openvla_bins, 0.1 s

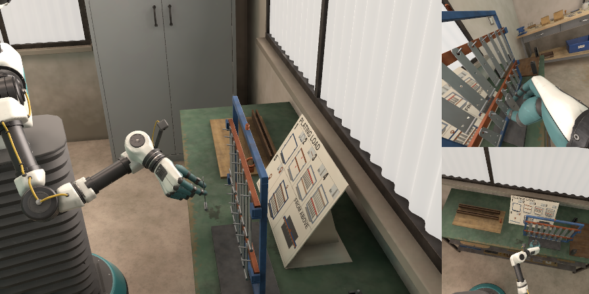R -52 116 1240, 86 41 32, 9 48 -87, 10, tips 15 28 125, 15 63 126, 6 43 68, -10 41 60, -22 40 54. Base. Camera 1681, -3 -87 -49

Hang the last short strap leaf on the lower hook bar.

128 128 128 128 128 128 0 128 128 128 128 128 128 128 128 128 128 128 128 128 128 128 122 117 128
